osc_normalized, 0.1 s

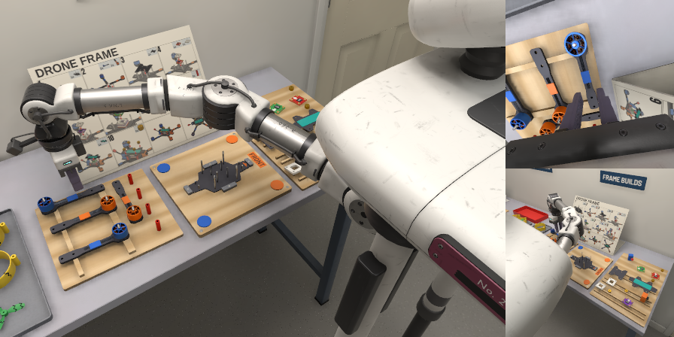R 750 431 68, 0 -3 -100, 100 -3 0, 24. Base. Camera -48 486 800, 58 -41 -70, -56 -83 2

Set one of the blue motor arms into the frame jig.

[-0.008, 0.009, -0.046, 0.011, -0.005, -0.001, 0.56, 0.000, 0.000, 0.000]
